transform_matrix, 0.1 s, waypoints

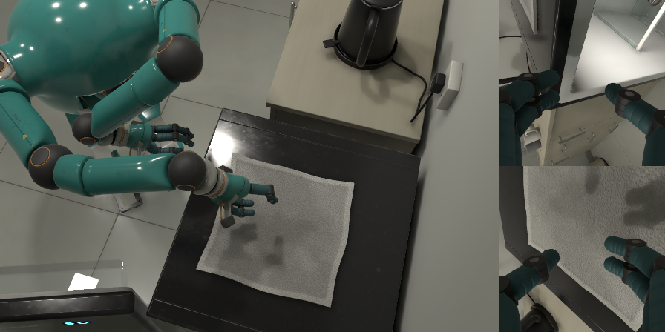R 655 175 932, 24 54 -81, -33 -74 -59, 44, tips 0 -31 145, 12 30 146, -12 30 146. L 393 101 841, 34 80 -50, -19 -46 -87, 45, tips 0 32 145, 12 -30 147, -12 -30 147. Camera 1015 -43 1984, -39 21 -90, 48 88 0
right matrix: 0.914 -0.326 0.242 0.655 -0.406 -0.740 0.537 0.175 0.004 -0.589 -0.808 0.932; gripper: 0.044; thumb: 0.000 -0.031 0.145; index: 0.012 0.030 0.146; middle: -0.012 0.030 0.146
left matrix: 0.922 -0.186 0.340 0.393 -0.388 -0.463 0.797 0.101 0.009 -0.867 -0.499 0.841; gripper: 0.045; thumb: 0.000 0.032 0.145; index: 0.012 -0.030 0.147; middle: -0.012 -0.030 0.147

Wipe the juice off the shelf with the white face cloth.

right matrix: 0.909 -0.340 0.242 0.655 -0.417 -0.736 0.532 0.175 -0.003 -0.585 -0.811 0.897; thumb: 0.000 -0.032 0.145
left matrix: 0.921 -0.187 0.340 0.393 -0.388 -0.464 0.796 0.101 0.009 -0.866 -0.500 0.841; thumb: 0.000 0.031 0.146
